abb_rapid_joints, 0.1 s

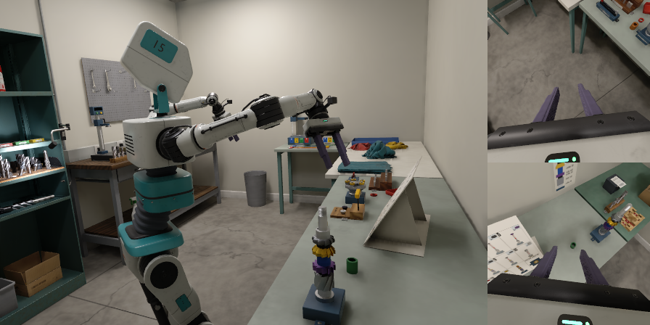R joints 115 48 -109 77 -103 113 119, 504 -484 1102, -9 -55 -83, -99 16 0, 58. L joints 129 60 -115 94 -89 77 40, 570 382 1121, 46 7 -88, 14 -99 0, 48. Torso joints 376. Base. Camera -270 -1245 1325, 47 86 -19, 87 -49 -7
T_ROB_R: MoveAbsJ [115.3,48.0,-109.0,77.0,-103.3,112.9,118.9], vmax, fine, tool0;
T_ROB_R: g_MoveTo 58.0;
T_ROB_L: MoveAbsJ [128.6,60.2,-114.5,94.0,-88.7,76.7,39.9], vmax, fine, tool0;
T_ROB_L: g_MoveTo 47.9;
Set_torso [375.9];
Set_base [0.0,0.0,0.0];

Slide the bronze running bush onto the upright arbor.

T_ROB_R: MoveAbsJ [115.0,47.5,-109.0,76.4,-103.2,112.8,118.7], vmax, fine, tool0;
T_ROB_L: MoveAbsJ [128.2,59.8,-114.6,93.4,-88.6,76.5,39.6], vmax, fine, tool0;
Set_base [11.0,0.0,0.8];
